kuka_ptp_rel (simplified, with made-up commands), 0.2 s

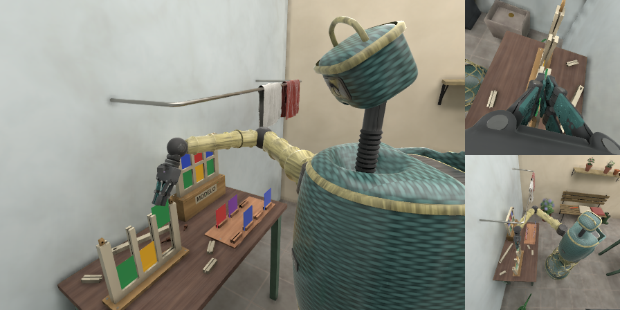R joints 99 80 88 118 105 63 -19, 661 -357 296, 31 45 -83, 82 -57 0, 3. Torso joints 645. Base. Camera 356 521 801, 0 -94 -34, -100 1 -3

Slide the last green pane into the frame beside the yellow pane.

PTP_REL {A1 0.65, A2 -3.40, A3 -1.70, A4 -0.82, A5 -3.54, A6 6.05, A7 3.30}
GRIP(0.0)
SET_base({forward -0.1, left 0.0, turn_left -0.05})
